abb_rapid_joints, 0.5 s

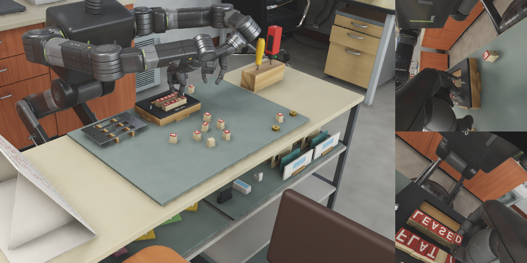R joints 110 -7 -87 59 130 -108 -106, 442 90 70, -1 -1 -100, -100 1 1, 7, tips 15 31 124, 15 61 126, 7 45 62, -10 43 56, -22 41 51. L joints 110 60 -86 93 140 -84 -121, 497 209 101, 32 -46 -83, 81 58 -1, 14, tips 16 -26 124, 15 -68 125, 7 -43 74, -10 -40 66, -21 -39 60. Torso joints 125. Base. Camera 1498 -897 793, -59 62 -52, 70 71 4
T_ROB_R: MoveAbsJ [110.5,-6.7,-87.2,59.0,129.6,-107.9,-105.9], vmax, fine, tool0;
T_ROB_R: g_MoveTo 6.7;
T_ROB_R: Set_thumb [15.1,31.1,124.1];
T_ROB_R: Set_index [15.5,60.5,125.8];
T_ROB_R: Set_middle [6.6,45.0,62.3];
T_ROB_R: Set_ring [-10.0,43.2,56.0];
T_ROB_R: Set_little [-21.8,41.4,51.4];
T_ROB_L: MoveAbsJ [110.3,59.8,-85.7,93.3,139.8,-84.2,-121.1], vmax, fine, tool0;
T_ROB_L: g_MoveTo 14.4;
T_ROB_L: Set_thumb [15.6,-26.2,124.0];
T_ROB_L: Set_index [15.4,-67.8,125.5];
T_ROB_L: Set_middle [6.5,-43.3,74.3];
T_ROB_L: Set_ring [-9.7,-40.4,66.0];
T_ROB_L: Set_little [-21.0,-39.5,59.6];
Set_torso [125.5];
Set_base [0.0,0.0,0.0];

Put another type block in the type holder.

T_ROB_R: MoveAbsJ [112.1,-6.4,-88.6,59.7,131.7,-107.1,-105.9], vmax, fine, tool0;
T_ROB_R: g_MoveTo 15.5;
T_ROB_R: Set_thumb [14.9,23.8,124.2];
T_ROB_R: Set_index [15.8,67.9,125.8];
T_ROB_R: Set_middle [6.6,45.0,64.3];
T_ROB_R: Set_ring [-9.9,42.1,58.0];
T_ROB_R: Set_little [-21.8,41.4,53.4];
T_ROB_L: MoveAbsJ [110.6,59.9,-85.5,93.4,139.9,-84.4,-120.8], vmax, fine, tool0;
T_ROB_L: g_MoveTo 14.7;
T_ROB_L: Set_thumb [15.7,-26.0,124.0];
T_ROB_L: Set_index [15.4,-67.4,125.4];
T_ROB_L: Set_middle [6.5,-43.4,74.5];
T_ROB_L: Set_ring [-9.8,-40.3,66.1];
T_ROB_L: Set_little [-20.8,-39.5,59.6];
Set_torso [123.7];
